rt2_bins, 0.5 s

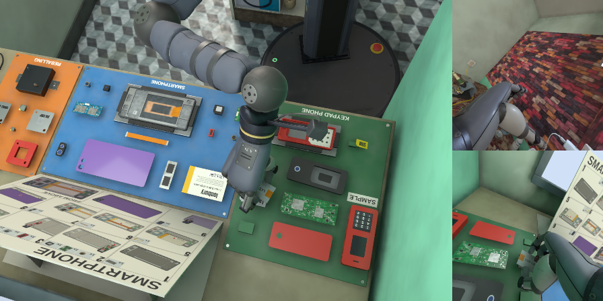R 613 -274 36, 11 14 -99, 82 -58 1, 17, tips 17 24 107, 17 69 108, 6 44 68, -10 41 61, -21 40 55. L 537 280 285, 89 -45 5, -41 -84 -36, 96, tips 15 12 123, 21 -106 124, 4 -106 125, -13 -107 122, -28 -104 102. Camera 822 -257 804, -36 -10 -93, 5 99 -13

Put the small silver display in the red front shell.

0 65 171 128 127 128 150 216 128 128 128 128 128 128 128 128 128 128 128 128 128 128 128 128 128 128 128 128 128 0 128 128 128 128 128 128 128 128 128 128 128 128 128 128 128
